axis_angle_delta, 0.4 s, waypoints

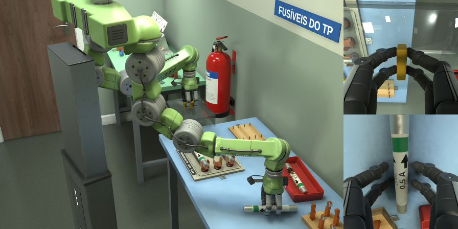R 391 -528 20, 0 0 -100, 54 84 0, 38, tips 18 -27 147, 18 27 146, -18 27 146, -18 -27 146. L 472 124 159, 0 0 -100, 26 97 0, 8, tips 18 13 145, 18 -11 145, -18 -11 145, -18 14 145. Base. Camera -505 -1355 1029, 45 76 -46, 85 -52 -3

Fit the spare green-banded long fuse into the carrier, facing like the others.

right position: 0.0 0.1 -0.1; rotation: -0.52 -0.85 0.05 0.2; gripper: 2.6; thumb: 0.0 0.8 0.0; index: 0.0 -0.8 0.0; middle: 0.0 -0.8 0.0; ring: 0.0 0.7 0.0
left position: 0.0 0.0 0.1; gripper: 0.0; thumb: 0.0 -4.0 -2.9; index: 0.0 5.1 -4.8; middle: 0.0 5.1 -4.8; ring: 0.0 -5.2 -4.6
base: 0.0 0.0 0.0
